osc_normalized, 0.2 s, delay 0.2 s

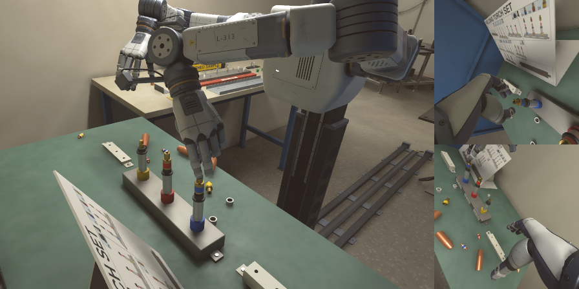R 465 -302 231, 0 0 -100, 86 50 0, 96, tips 15 -12 123, 21 106 124, 4 106 125, -13 107 122, -28 104 102. L 575 124 196, -23 11 -97, -40 -91 -1, 30, tips 15 -25 124, 24 -69 125, 7 -69 125, -10 -40 66, -22 -39 60. Base. Camera 879 489 502, -60 -64 -48, -75 66 7

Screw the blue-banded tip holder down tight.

[0.000, 0.000, 0.000, 0.000, 0.000, 0.000, -1.00, 0.000, 0.000, 0.000, 0.000, 0.000, 0.000, 0.000, 0.000, 0.000, 0.000, 0.000, 0.000, 0.000, 0.000, 0.000, -0.001, 0.004, -0.006, -0.032, -0.130, 0.261, 0.38, 0.000, 0.000, 0.000, 0.000, 0.000, 0.000, 0.000, 0.000, 0.000, 0.000, 0.000, 0.000, 0.000, 0.000, 0.000, 0.000, 0.000, 0.000]
